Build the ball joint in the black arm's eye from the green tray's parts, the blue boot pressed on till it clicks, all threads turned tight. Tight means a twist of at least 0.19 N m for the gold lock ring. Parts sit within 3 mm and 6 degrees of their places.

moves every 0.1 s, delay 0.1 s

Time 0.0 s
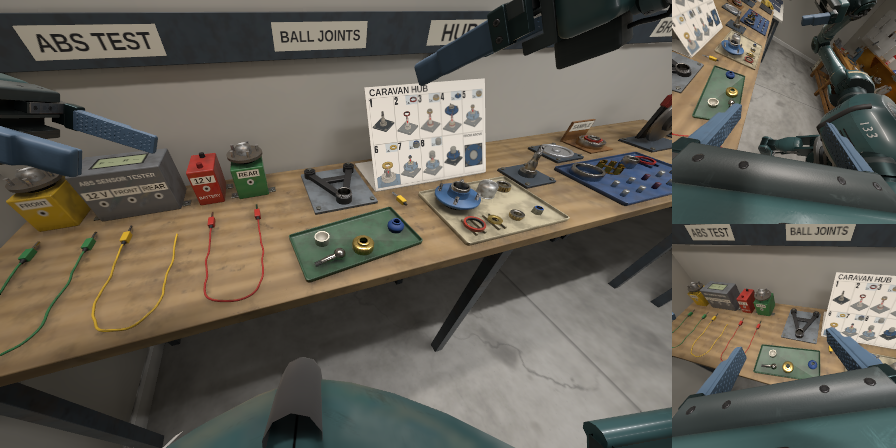C542 R533509330450550571577488563110e615534291 L450525304591541507520471406110e378563262

hold
R500498500 L500498500
R500492500e500492500 L500492500e500492500
R500484500e500483500 L500483500e500483500
R500476500e500477500 L500476500e500477500
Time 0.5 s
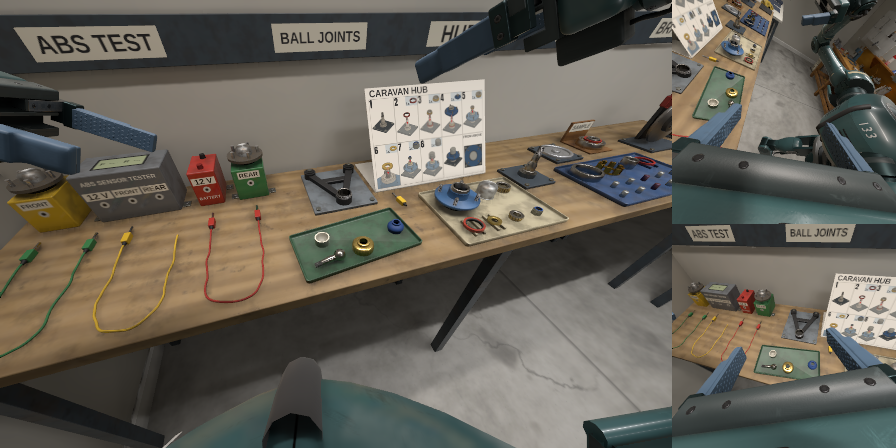C542 R533509330450550571577488563110e615534291 L450525304591541507520471406110e378564262

R500472500e498474502 L500472500e500474502
R500473500e498475502 L500474500e500475502
R500478500e500478500 L500478500e500478500
R500479500e500479500 L500479500e500479500
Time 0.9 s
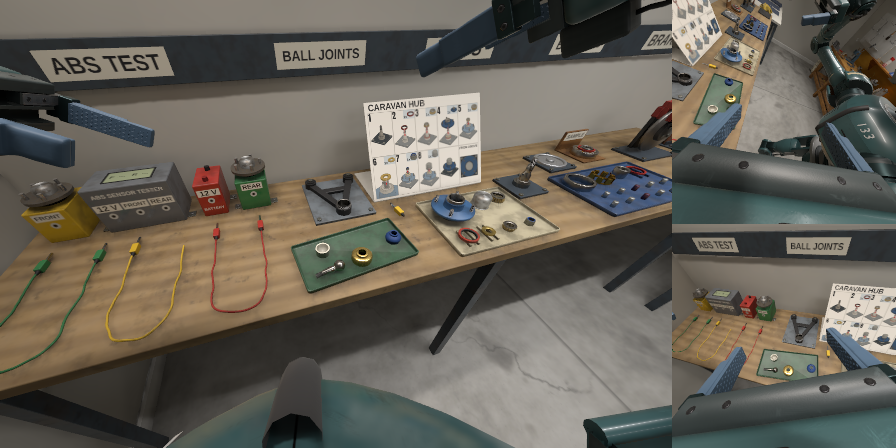C542 R533508330450550571577488563110e615534292 L450523304591541507520471406110e378563263

R500479500e500479500 L500479500e500479500
R500479500e500479500 L500479500e500479500
R500482500e501480499 L500482500e500481498
R500487500e503484497 L500487500e500484496
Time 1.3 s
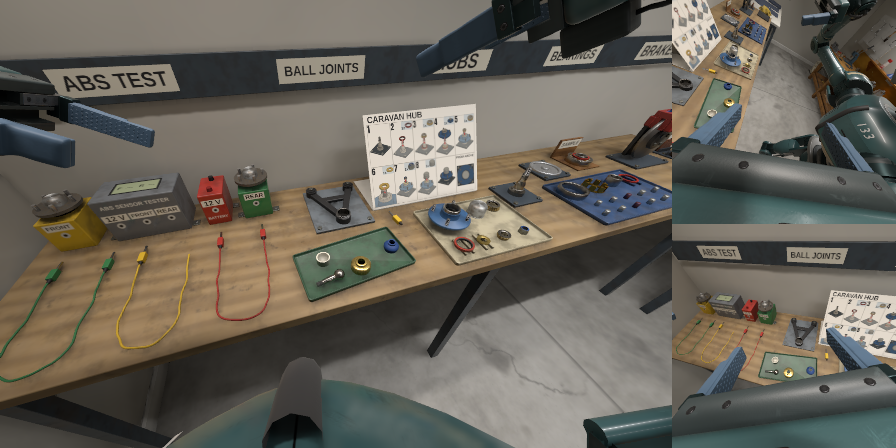C542 R533508330450550570577488563110e615534292 L450523304591541507520471406110e378563263

L500494500
R500499500
hold
hold
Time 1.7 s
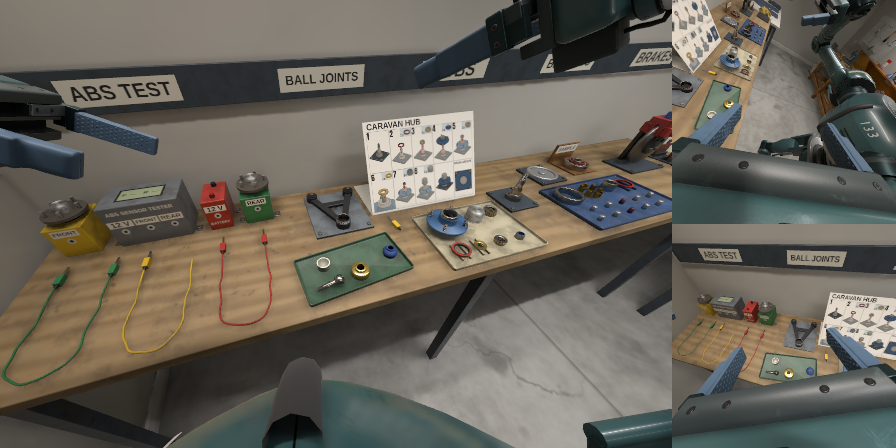C542 R533510330450550571577488563110e616534291 L450525304591541507520471406110e378564262

hold
B501499502
B510496511
B525492526
B540488541
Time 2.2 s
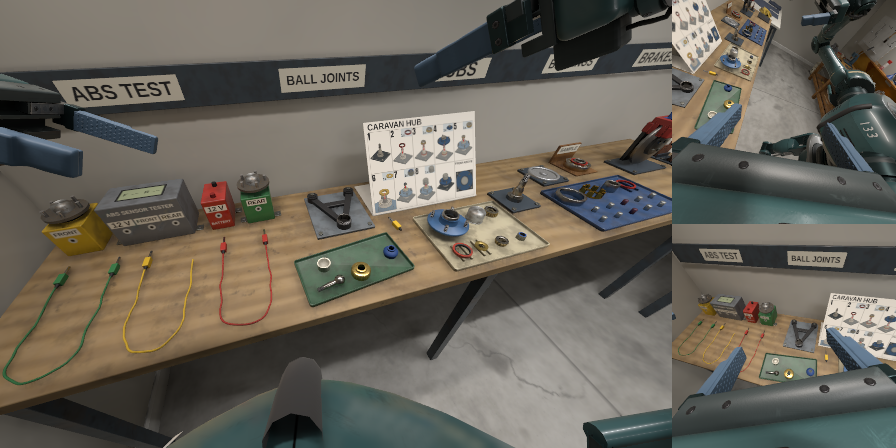C542 R533509330450550571577488563110e615534292 L450525305591541507520471406110e378564263

B548486549
L500501502 B547486548
B538488539
B522492523
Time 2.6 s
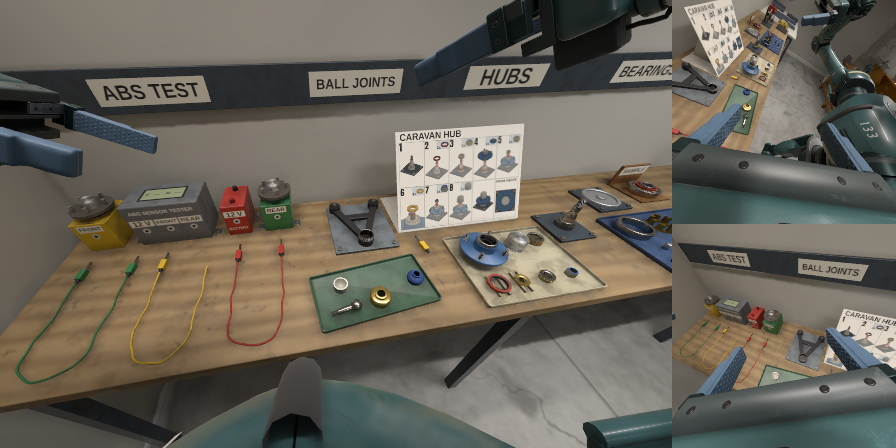C542 R533510331450550570577489563110e615534291 L450525304591541507520471406110e378563261

hold
hold
hold
hold
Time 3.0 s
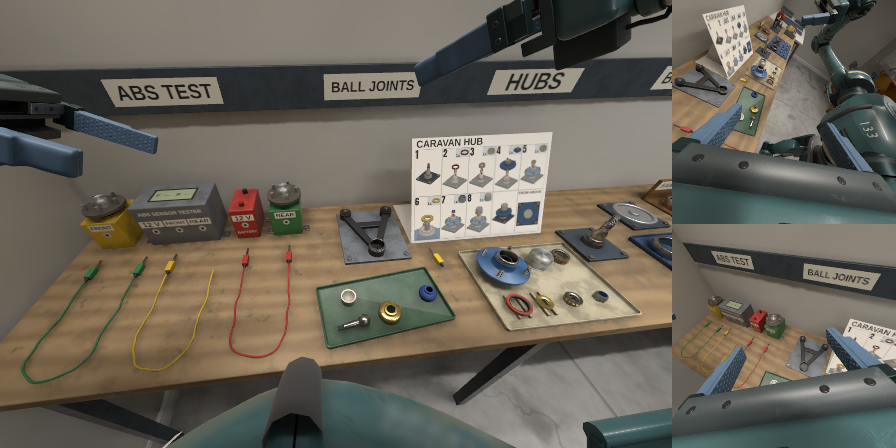C542 R533510331450550570577488563110e615534291 L450525304591541507520471406110e378564262

hold
hold
hold
hold
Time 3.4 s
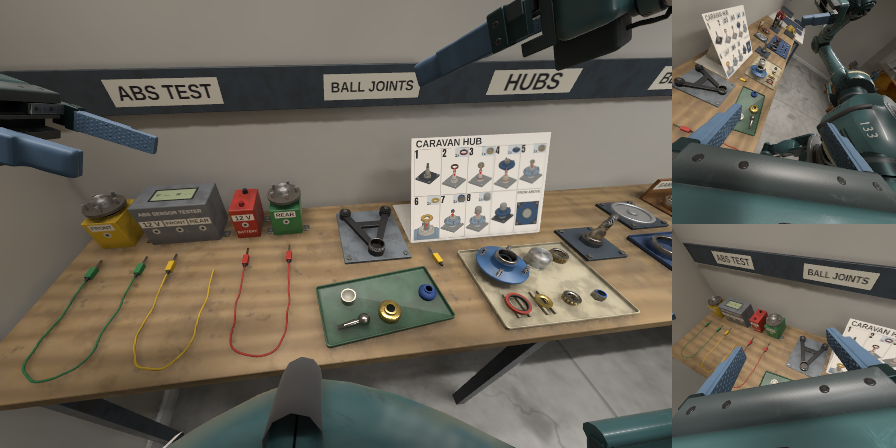C542 R533510330450550571577488563110e615534291 L450525304591541507520471406110e378564262

hold
R497512499498501499460
R494526497495502498460
R491541496492502496460
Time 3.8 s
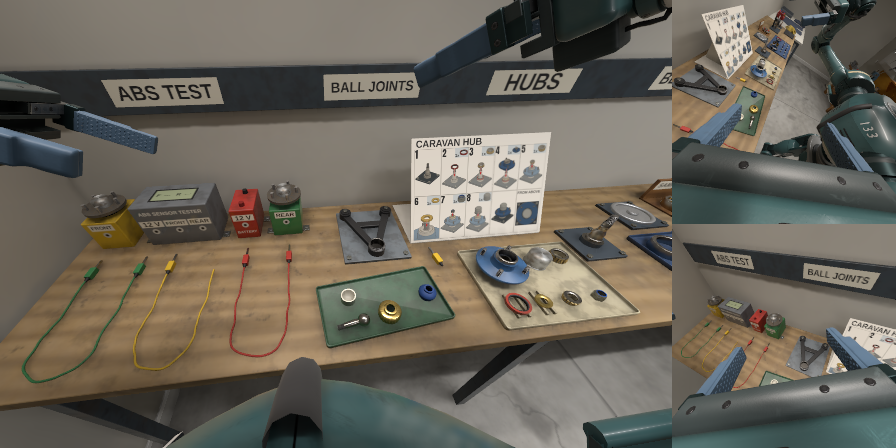C542 R532511330450551570577489563107e615534291 L450525304591541507520471406110e378564262

R488550495490503495460
R487555494490503495465
R487555493490503495500
R487555493489503495500
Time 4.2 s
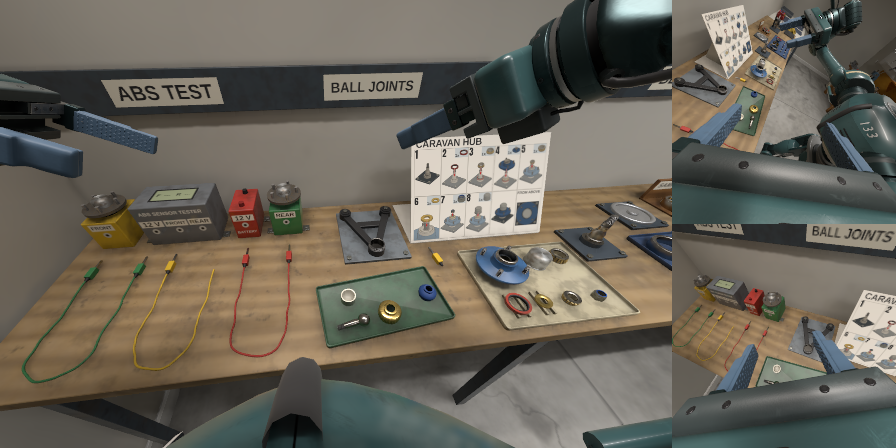C542 R528531328457562565579492561071e614539293 L450525304591541507520471406110e378564262

R487555493489503495500
R487555493489503495500
R487555493489504495500
R487554493489504496500
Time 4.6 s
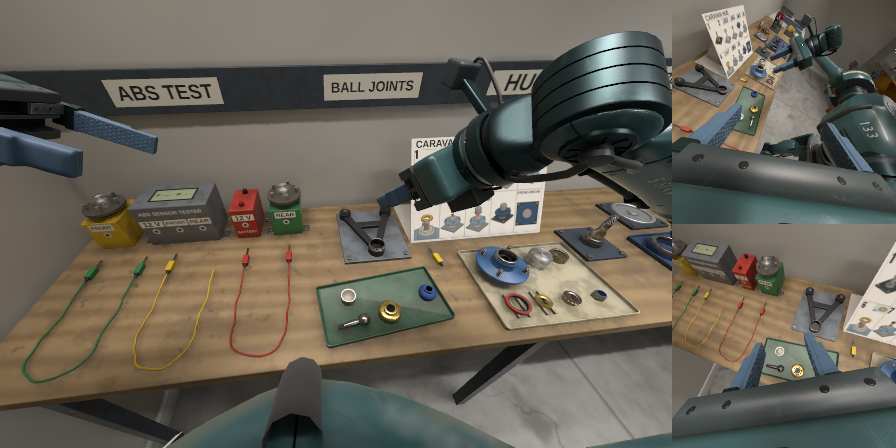C542 R522554326464575556581495558054e610546297 L450525304591541507520471406110e378563262

R487554493490503495500e485520509
R487554494490503495500e485521508
R487554495490503495500e483523507
R488555497490503496500e483524504
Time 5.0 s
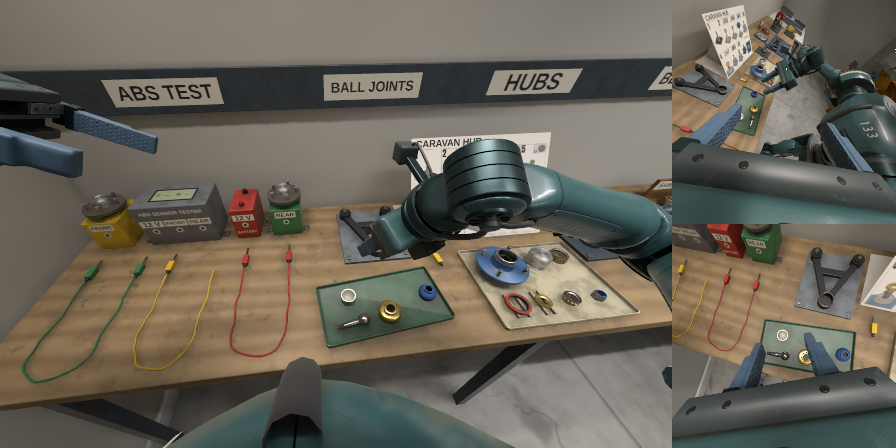C542 R516577323473584546584497554054e603555301 L450525304591541507520471406110e378563262

R489554499490503496500
R490553503491503496500
R490550506492503496500
R493541506494502497500
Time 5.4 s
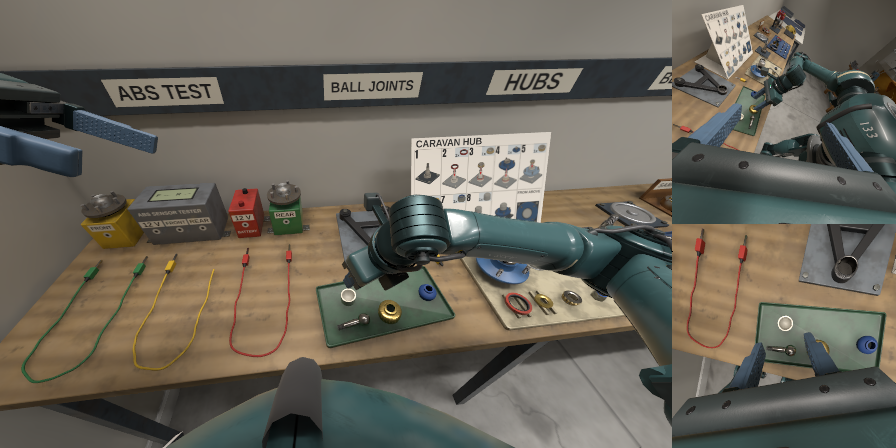C542 R512600323480592535586499551054e597565302 L450525304591541507520471406110e378563262

R495528505496501499500
R498514504
R500505502499500500500
R500500500
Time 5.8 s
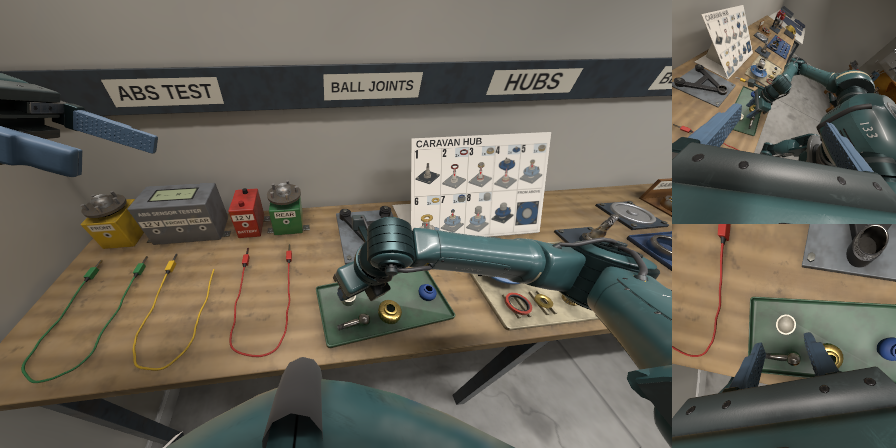C542 R509613325484594529587500549054e593570302 L450525304591541507520471406110e378563262

hold
R500501501
R499510506
R498521511
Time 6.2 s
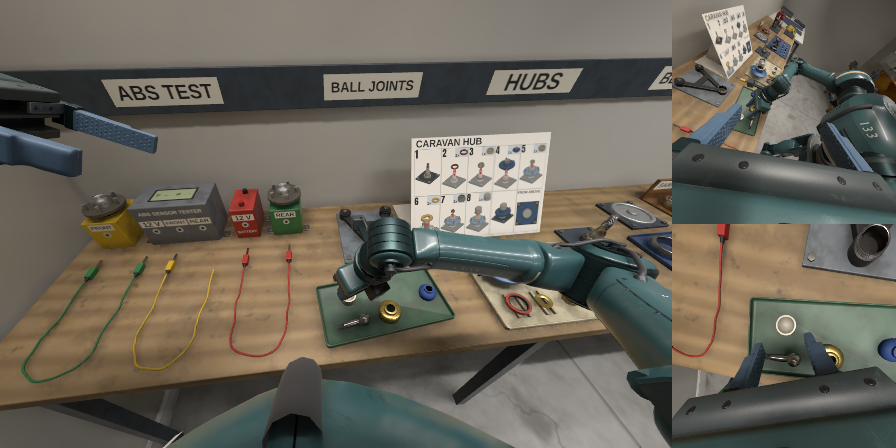C542 R509614325484594528587500549054e593570302 L450525304591541507520471406110e378563262

R496529513
R495531512
R496525509
R497517506
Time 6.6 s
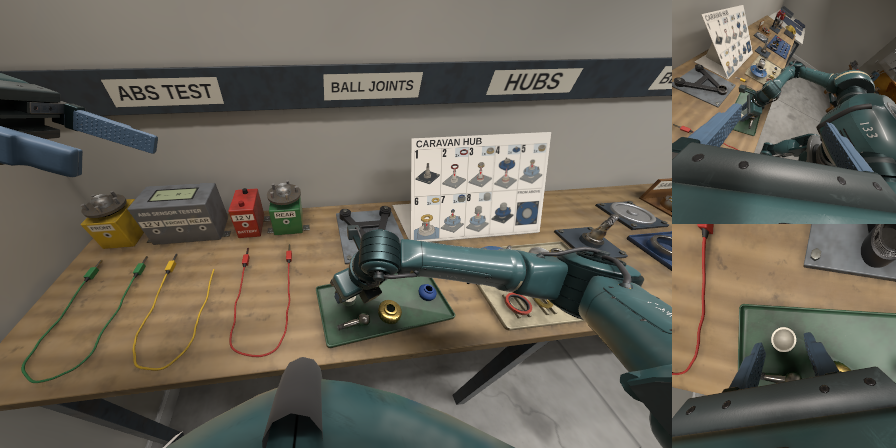C542 R508625330484595528587500549054e591574301 L450525304591541507520471406110e378563262

R498509503
hold
hold
hold
R501500500500500500476
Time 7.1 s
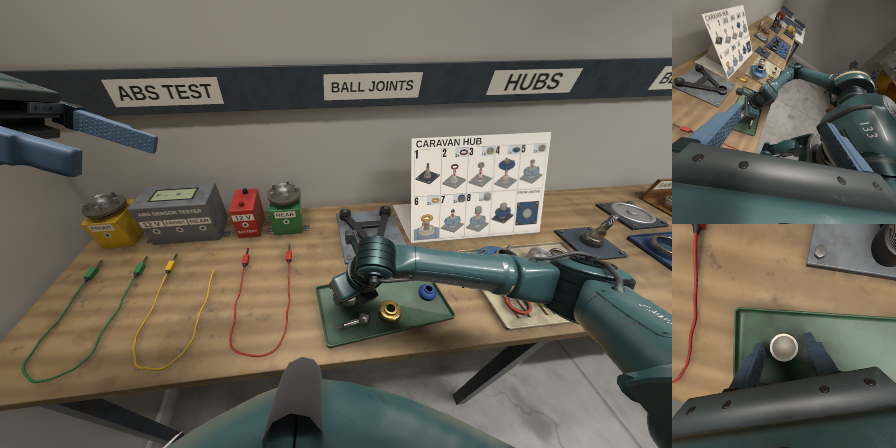C542 R507629332484595528587500549054e590576300 L450525304591541507520471406110e378563262

hold
R500500500
hold
hold
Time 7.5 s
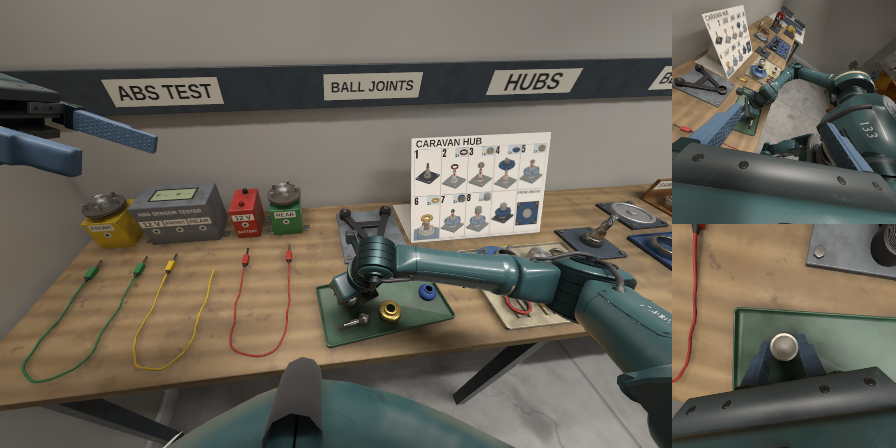C542 R507629332484595528587500549035e590576300 L450525304591541507520471406110e378563262

hold
R500493500500501500492
R501482501500502500500
R506473508500505500500
R516471520500509500500
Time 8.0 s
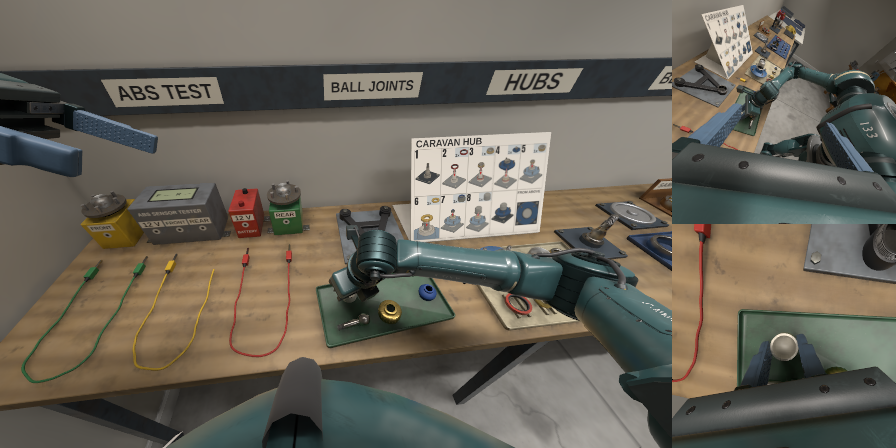C542 R507624332484594529588500547035e590575301 L450525304591541507520471406110e378563262

R526476531500512500500
R533486539500512500500
R535494542500512499500e513487498
R535497543501511499500e511488498
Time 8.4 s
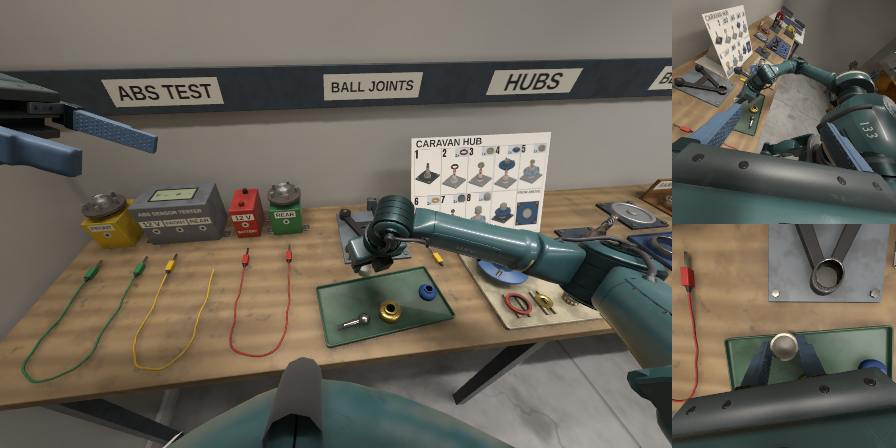C542 R519616345489595530595500532035e595569301 L450525304591541507520471406110e378563262

R530498537501509500500
R524499528501506500500
R514499518
R506500508500501500500
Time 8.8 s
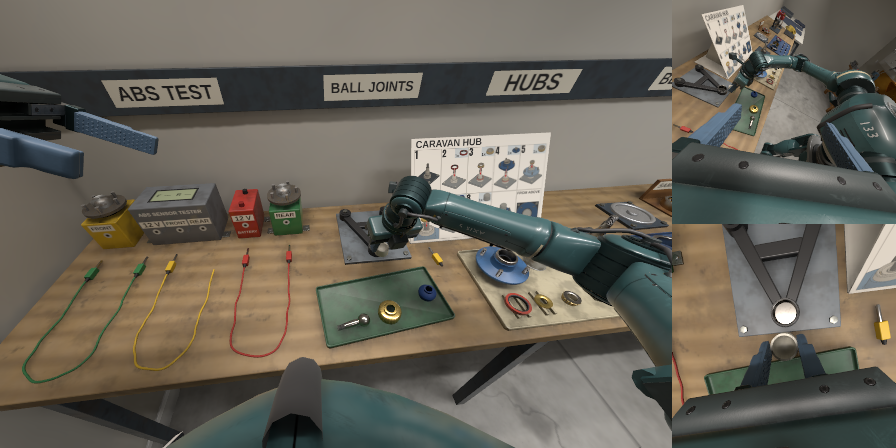C542 R530615359493594532598500521035e598566301 L450525304591541507520471406110e378564262

hold
hold
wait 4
R500500499
hold
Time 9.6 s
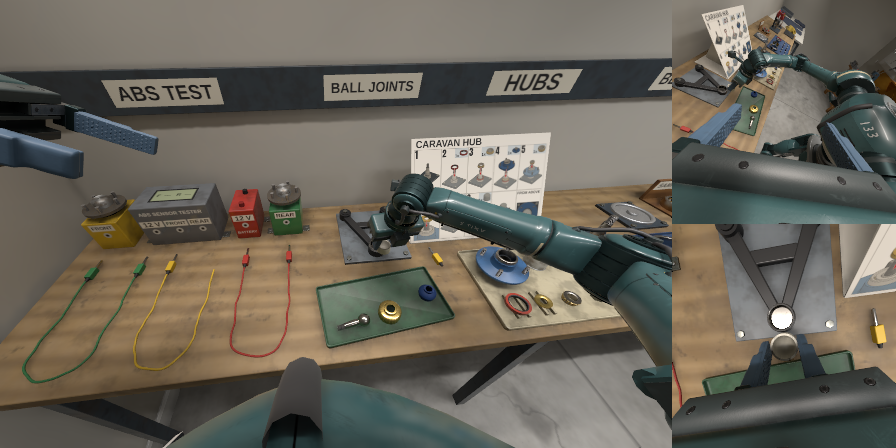C542 R531615360493594532598500521035e598566301 L450525304591541507520471406110e378564262

R500500500
hold
R499500501
R498500508
R497501516
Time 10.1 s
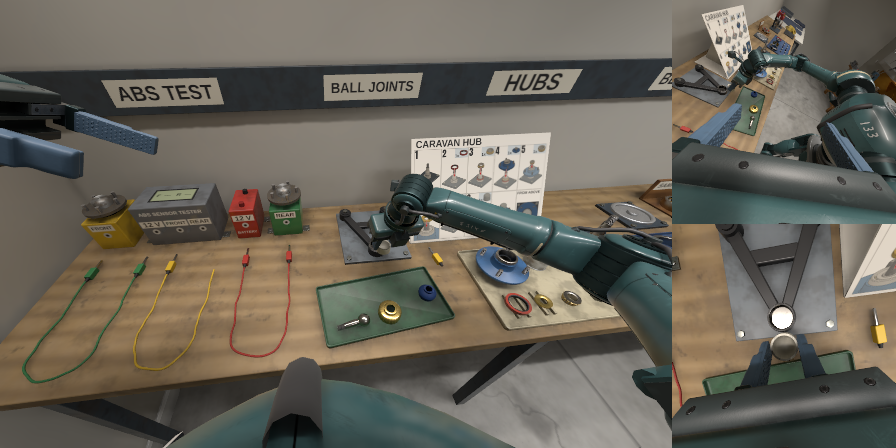C542 R531616360493594532598500521035e598566301 L450525304591541507520471406110e378564262

R496503522
R496504523
R497506516
R498508508
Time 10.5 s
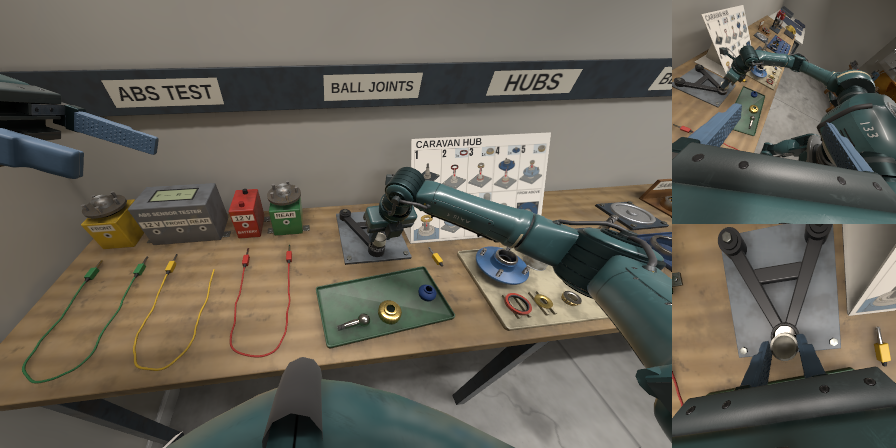C542 R529617369493595532598500521035e593566304 L450525304591541507520471406110e378564262

R500507502
hold
hold
R500500500
hold
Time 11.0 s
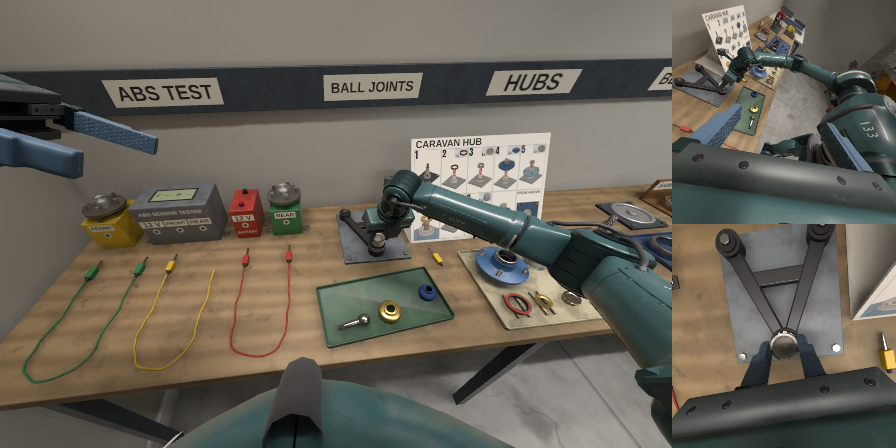C542 R529619370493594532598500521035e591567304 L450525304591541507520471406110e378564262

hold
R499501499
R499503499
R500506500
R500508500
R500508500
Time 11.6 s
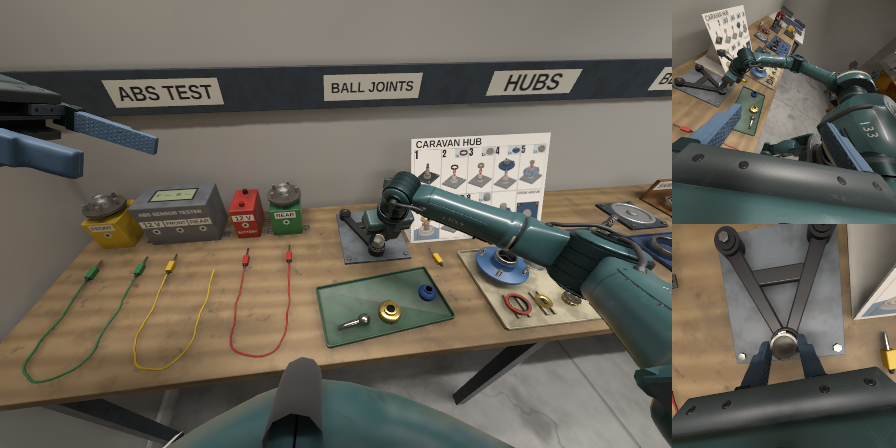C542 R529620370493594532598500521035e591567304 L450525304591541507520471406110e378564262

R500505500
hold
hold
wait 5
R500499500500500500512
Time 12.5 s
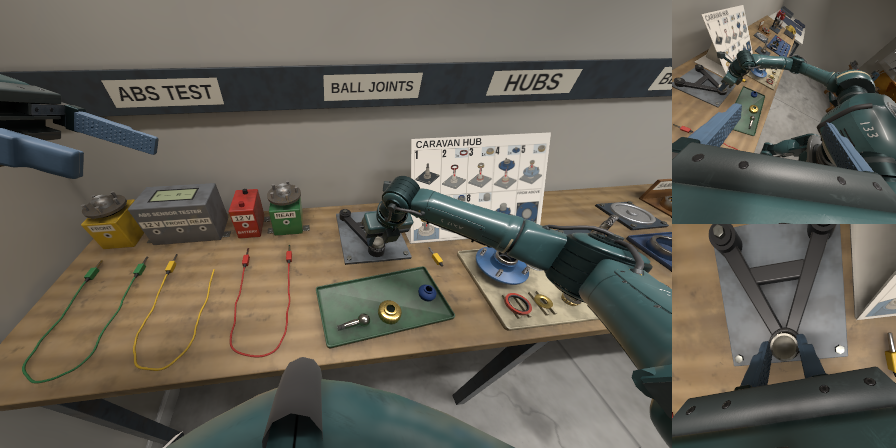C542 R529622370493594532598500521035e591568304 L450525304591541507520471406110e378564262

hold
hold
hold
hold
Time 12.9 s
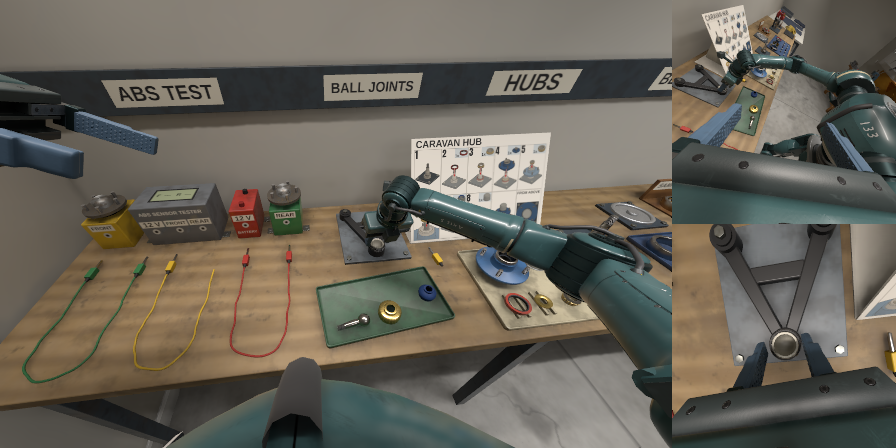C542 R529622370493594532598500521047e591568304 L450525304591541507520471406110e378564262

hold
R501489499
R500478497500499499485
R495472487498492496500
R489477476495483493500
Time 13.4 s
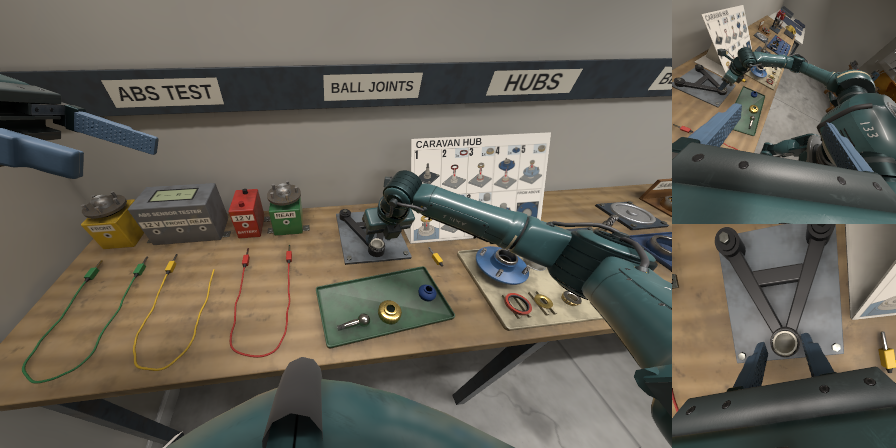C542 R529618369493594532598500522044e592566304 L450525304591541507520471406110e378564262

R485486468493476490500
R482495463492472487500
R481500460492470486500
R481500461492470487500
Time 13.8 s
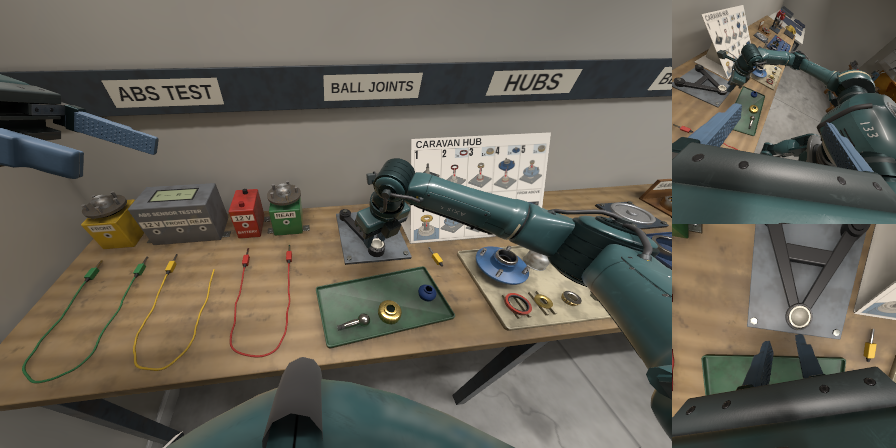C542 R523611357498597522586490551032e590562307 L450525304591541507520471406110e378564262

R482502461492470487500
R482503461492470487500
R482505461491470487500
R482506462491470486500
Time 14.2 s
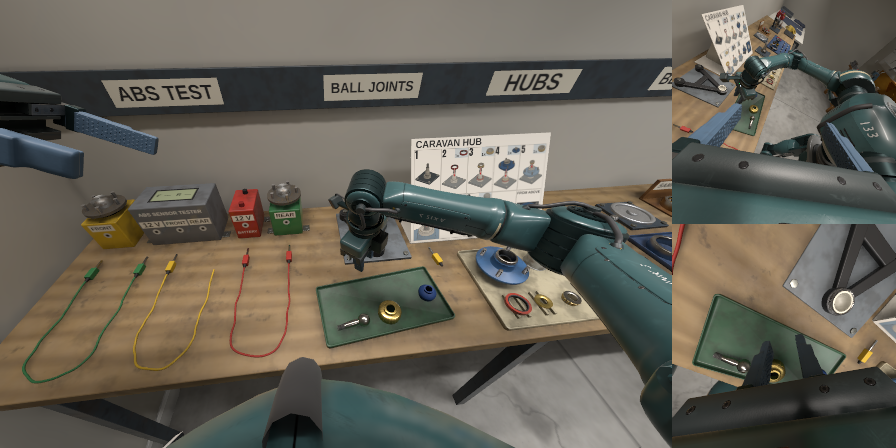C542 R515612341509599513553484583032e582561311 L450525304591541507520471406110e378564262

R482507462491470486500e469488512
R482508462492470487500e467479513
R482508464492471488500e464474512
R484508466492472488500e462481508
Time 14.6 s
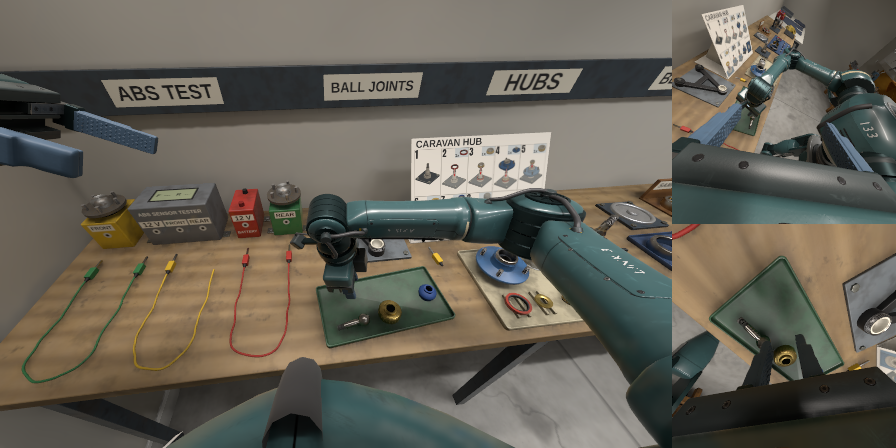C542 R508614325525597509509489599032e570556315 L450525304591541507520471406110e378563262

R487506473493478490500e468489504
R491504481495485493500e477492502
R495502491498492497500e487494501
hold
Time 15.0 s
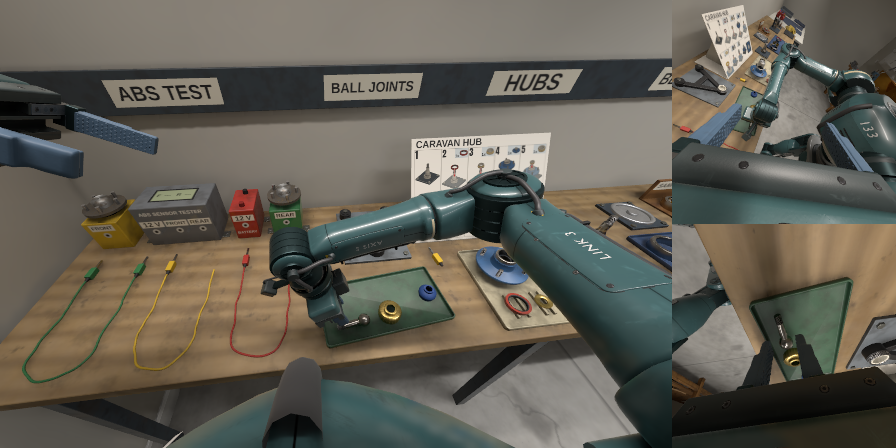C542 R502617313536593510476499597032e556550318 L450525304591541507520471406110e378564262

R500500499
hold
R501502500
R504510502499501500500
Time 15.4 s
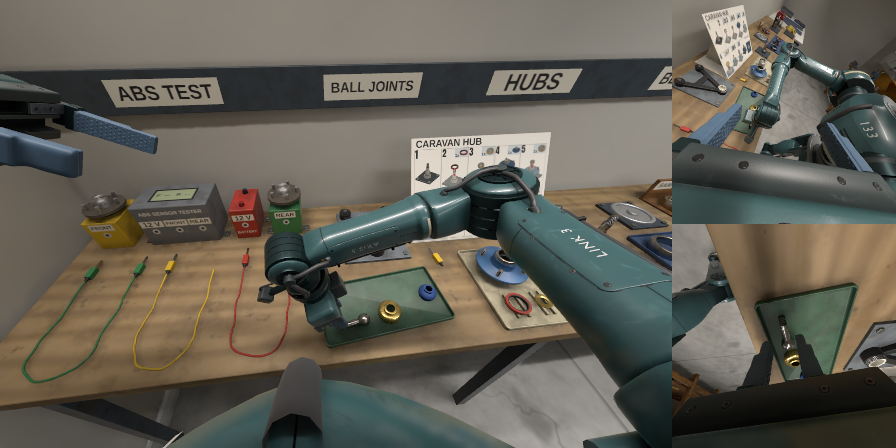C542 R502617312536593511473499596032e555550318 L450525304591541507520471406110e378564262

R508519504
R511525504500501500500
R511527503
R509523502
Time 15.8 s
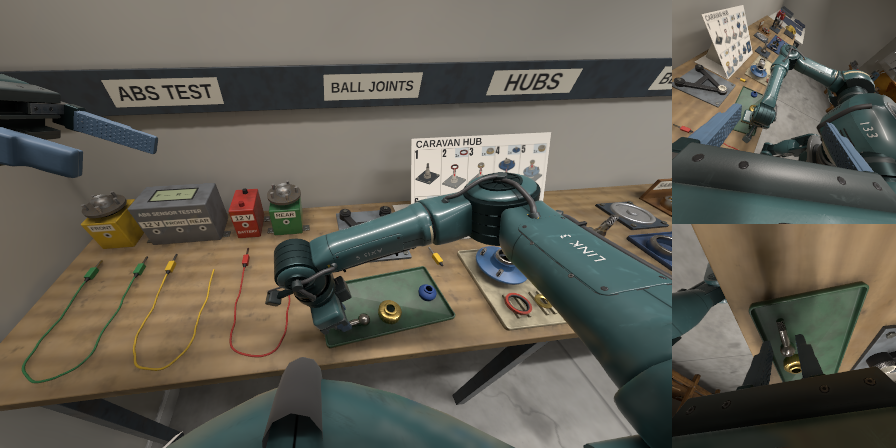C542 R505624314536593510474500597032e557553317 L450525304591541507520471406110e378564262

R507516502
R504508501
hold
hold
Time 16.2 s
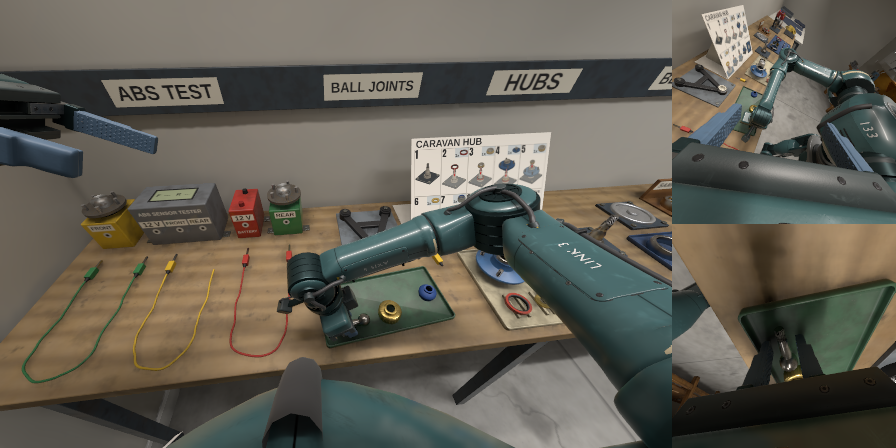C542 R508631314536593510474500597032e559556316 L450525304591541507520471406110e378564262

hold
R499500500500500500468
hold
hold
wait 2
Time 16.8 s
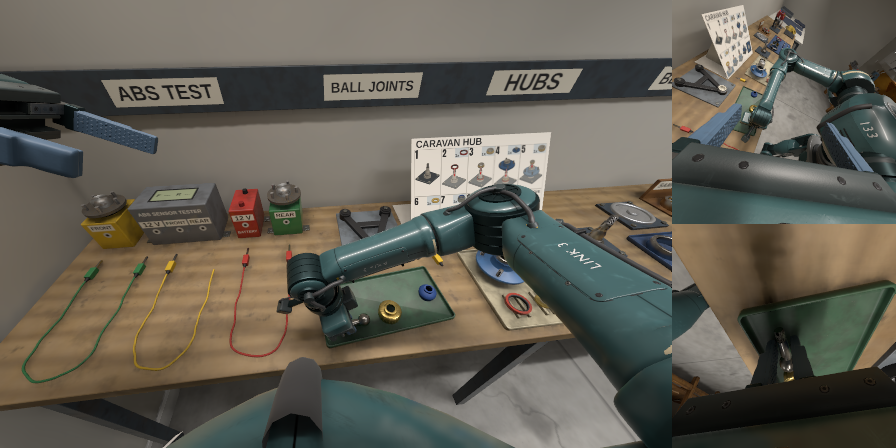C542 R507631314536593510474500597014e559556316 L450525304591541507520471406110e378564262

hold
R500495499497503500500
R500487497492508500500
R500477496486514499500
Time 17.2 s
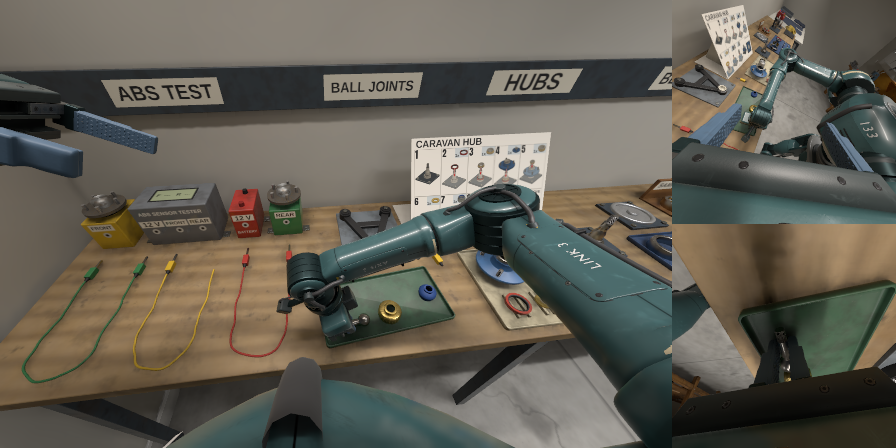C542 R507631314536593508476501597013e559556316 L450525304591541507520471406110e378564262

R500467495480518498500
R500458493476522497500e505487502
R500451490475523496500e502475504
R500447487475523495500e502467504
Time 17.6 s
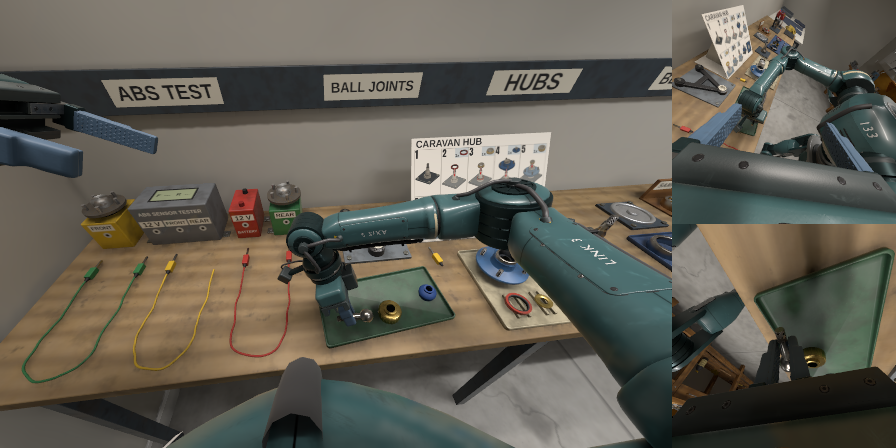C542 R507618312536590474500527596013e562553317 L450525304591541507520471406110e378564262

R499447484475523493500e503477502
R499452479475523492500e507493500
R499462470474522490500e512505498
R500472460474521489500e517511497
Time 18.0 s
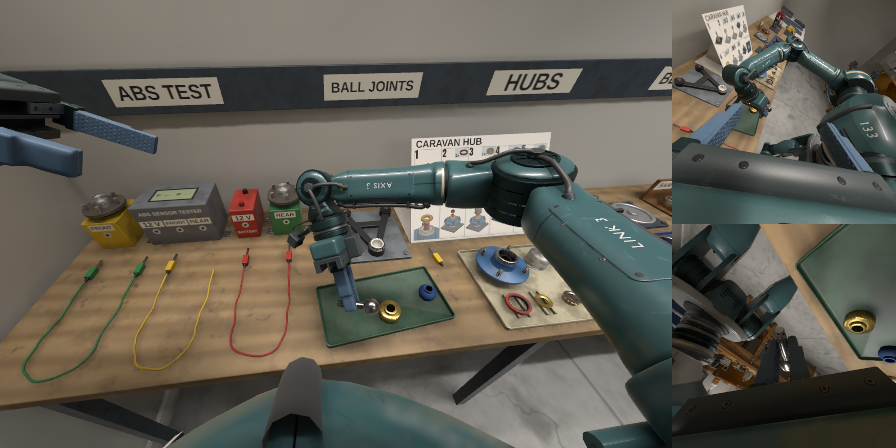C542 R507597305527571435534557575013e563544318 L450525304591541507520471406110e378563262

R499482452474520488500
R498488448474520487500
R498491446473520487500
R497491449473519487500
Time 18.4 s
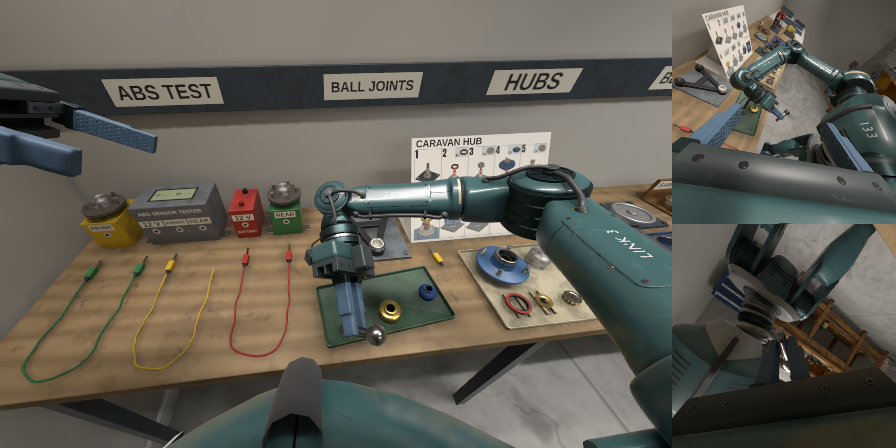C542 R507588287512538408562569537013e571550316 L450525304591541507520471406110e378563262

R495488455473518487500
R492482467472517486500
R489475481471515486500
R486468495471513486500e513511491
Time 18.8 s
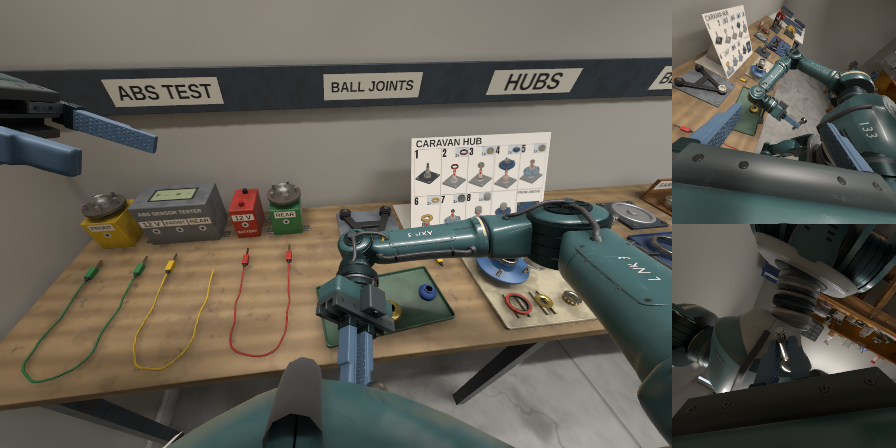C542 R505583269490500400579561492013e582560311 L450525304591541507520471406110e378563262

R484463506471512486500e509505494
R482460514470511486500
R481459517469510486500
R482461521469510486500
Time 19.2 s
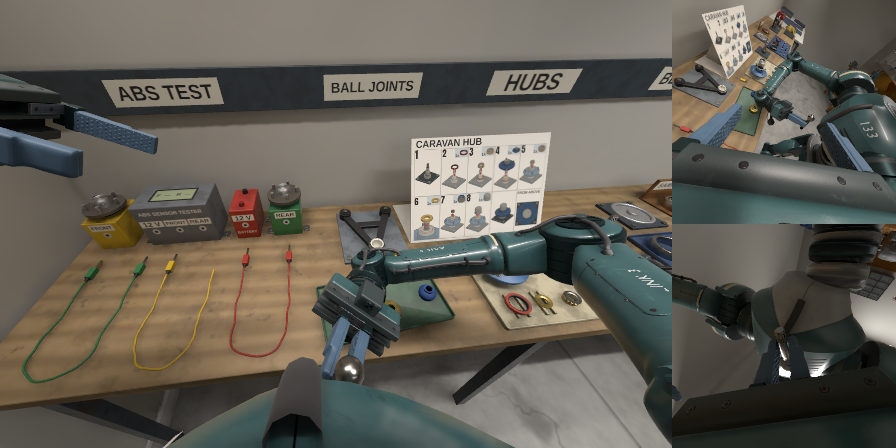C542 R498568270469464412584533457013e587564308 L450525304591541507520471406110e378564262

R484465525469509487500
R488472532469508488500
R492480540468507489500
R496488549467505490500
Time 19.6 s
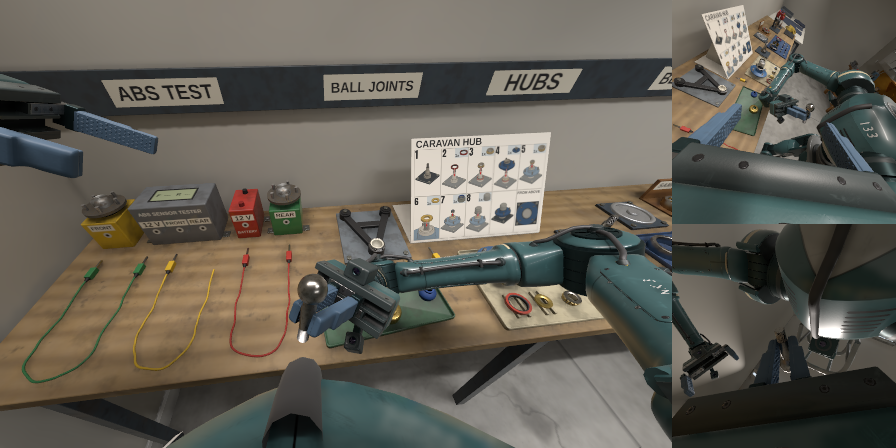C542 R492554280450438440580493440013e592566305 L450525304591541507520471406110e378564262

R500496555467504492500e509504493
R503502560467504494500e508502494
R505504562467504494500
R506506561467503494500
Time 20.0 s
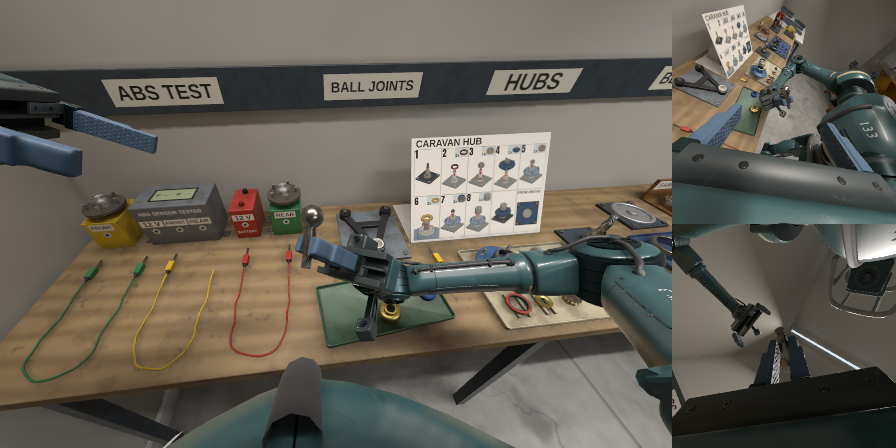C542 R491551302438425477573456448013e596568301 L450525304591541507520471406110e378563262

R507508559467503494500
R509512556466503496500
R514517550466503498500e512498492
R520523542465503500500
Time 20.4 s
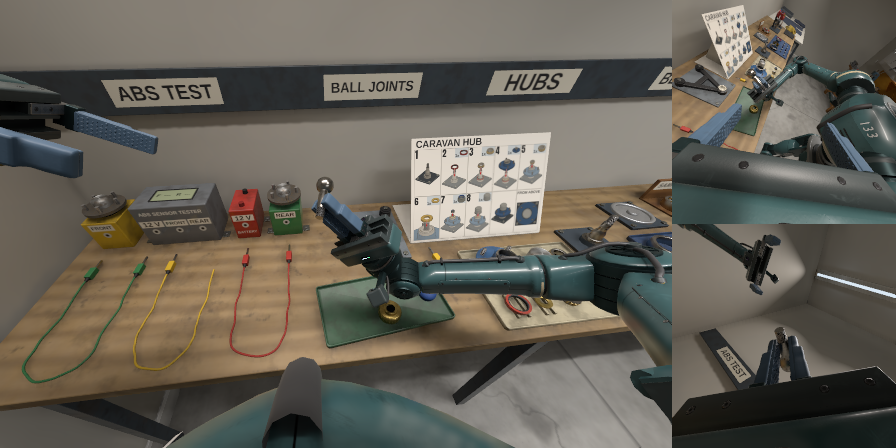C542 R494554327432429515567430473013e600568298 L450525304591541507520471406110e378564262

R524527534466503502500
R527531528466503503500
R529533526466503504500
R530535524466503505500e517494485
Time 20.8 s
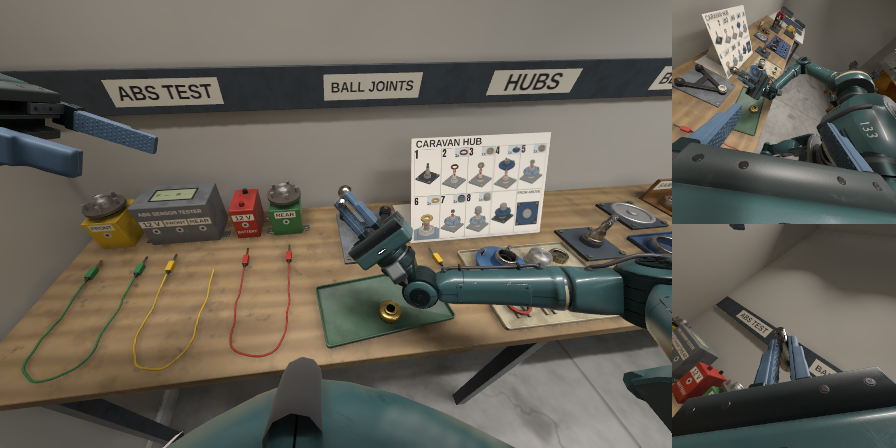C542 R503565342434445551567426507013e607568292 L450525304591541507520471406110e378563262

R529536522466503505500
R525536519466504506500
R520536515467505507500
R515536510467506508500
